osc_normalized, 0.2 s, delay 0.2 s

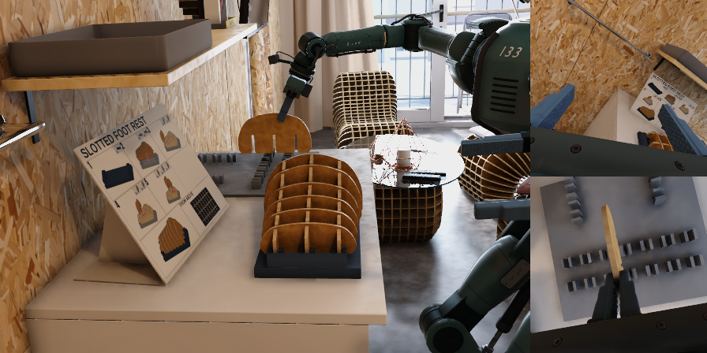R 509 -492 172, 42 -8 -90, -19 -98 0, 6. L 354 508 298, 97 -23 -7, -19 -92 35, 110. Base. Camera 646 1229 546, -4 -95 -30, -100 6 -5

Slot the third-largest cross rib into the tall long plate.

[-0.049, 0.276, 0.080, 0.000, 0.000, 0.000, 1.00, 0.000, 0.000, 0.000, 0.000, 0.000, 0.000, -1.00, 0.000, 0.000, 0.000]
